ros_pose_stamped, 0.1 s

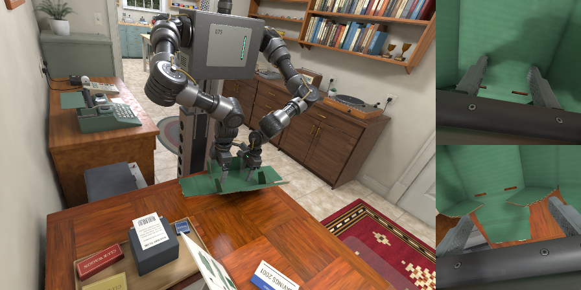R 424 -156 103, -8 2 -100, 99 -14 -8, 110. L 405 19 16, -2 -13 -99, -99 14 0, 59. Base. Camera 1027 -567 668, -72 47 -52, 48 87 13
right_pose: {position: {x: 0.4241, y: -0.1558, z: 0.1031}, orientation: {x: -0.753, y: -0.656, z: 0.026, w: 0.033}}
right_gripper: {position: 0.1096}
left_pose: {position: {x: 0.4051, y: 0.0195, z: 0.0158}, orientation: {x: 0.653, y: -0.754, z: 0.044, w: 0.051}}
left_gripper: {position: 0.0589}
base: {forward: 0.0000, left: 0.0000, turn_left: 0.000}

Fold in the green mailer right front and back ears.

right_pose: {position: {x: 0.4249, y: -0.1566, z: 0.1023}, orientation: {x: -0.752, y: -0.658, z: 0.027, w: 0.031}}
right_gripper: {position: 0.1100}
left_pose: {position: {x: 0.4050, y: 0.0195, z: 0.0080}, orientation: {x: 0.654, y: -0.753, z: 0.044, w: 0.052}}
left_gripper: {position: 0.0592}
